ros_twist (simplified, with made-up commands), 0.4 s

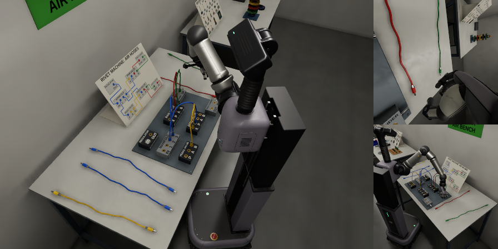R 86 -540 135, -31 45 -84, -41 -86 -30, 15, tips 14 20 91, 14 59 91, 5 36 62, -8 34 55. Base. Camera 358 656 1118, -9 -65 -76, -100 9 4

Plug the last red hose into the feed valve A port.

twist: {linear: {x: -0.093, y: 0.029, z: -0.101}, angular: {x: -0.09, y: 0.64, z: -0.06}}
gripper: {position: 0.016}
thumb: {thumb_x: 0.000, thumb_y: 0.000, thumb_z: 0.000}
index: {index_x: 0.000, index_y: 0.000, index_z: 0.000}
middle: {middle_x: 0.000, middle_y: 0.000, middle_z: 0.000}
ring: {ring_x: 0.000, ring_y: 0.000, ring_z: 0.000}
cmd_vel: {linear: {x: 0.000, y: 0.000}, angular: {z: 0.000}}
